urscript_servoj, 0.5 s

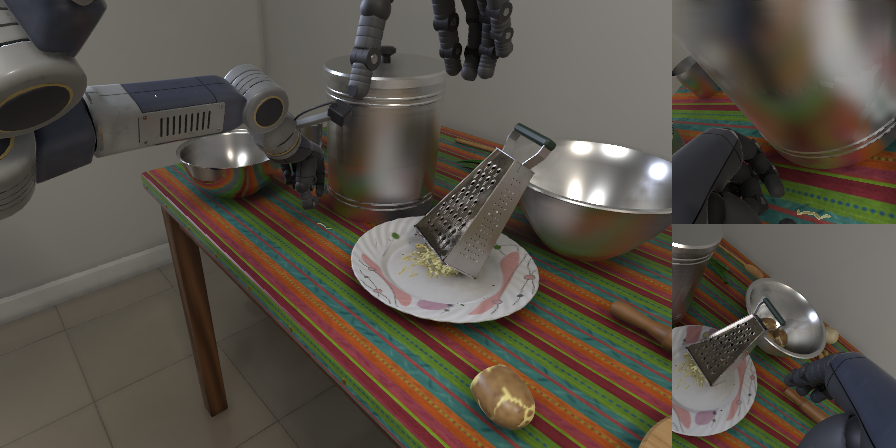R joints -39 74 52 94 -48 -98 -33, 565 -178 326, 0 0 -100, 100 0 0, 96, tips 15 -12 123, 21 106 124, 4 106 125, -13 107 122, -28 104 102. L joints -39 54 61 51 -64 -52 47, 673 118 51, 11 -13 -99, -76 -66 0, 9, tips 17 -29 106, 18 -63 107, 6 -44 74, -10 -40 65, -22 -39 59. Torso joints 580. Camera 272 -449 408, 53 68 -50, 79 -62 -1
servoj([-0.6839, 1.2954, 0.9070, 1.6392, -0.8438, -1.7111, -0.5834]) # right
rq_move(0) # right
set_thumb([0.015, -0.012, 0.123]) # right
set_index([0.021, 0.106, 0.124]) # right
set_middle([0.004, 0.106, 0.125]) # right
set_ring([-0.013, 0.107, 0.122]) # right
set_little([-0.028, 0.104, 0.102]) # right
servoj([-0.6850, 0.9474, 1.0689, 0.8986, -1.1130, -0.9161, 0.8180]) # left
rq_move(231) # left
set_thumb([0.017, -0.029, 0.106]) # left
set_index([0.018, -0.063, 0.107]) # left
set_middle([0.006, -0.044, 0.074]) # left
set_ring([-0.010, -0.040, 0.065]) # left
set_little([-0.022, -0.039, 0.059]) # left
set_torso([0.580])

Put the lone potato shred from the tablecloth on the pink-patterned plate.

servoj([-0.6834, 0.9424, 1.0646, 0.8866, -1.1275, -0.9112, 0.8597]) # left
rq_move(223) # left
set_thumb([0.017, -0.028, 0.107]) # left
set_index([0.017, -0.066, 0.108]) # left
set_ring([-0.010, -0.040, 0.066]) # left
set_little([-0.021, -0.039, 0.059]) # left
